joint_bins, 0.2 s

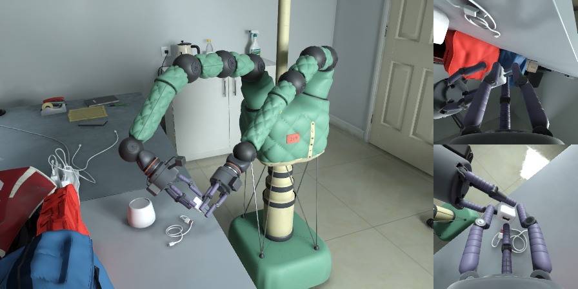R joints 58 58 -3 56 35 77 26, 497 -591 111, 43 63 -65, 90 -28 32, 46. L joints -51 95 18 29 -2 -9 34, 515 -565 83, 46 -77 -44, 43 63 -65, 25. Torso joints 230. Camera 1387 -810 715, -86 29 -42, 34 94 -3

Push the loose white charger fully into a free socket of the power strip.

128 128 128 128 128 128 128 16 128 128 128 128 128 128 128 0 128
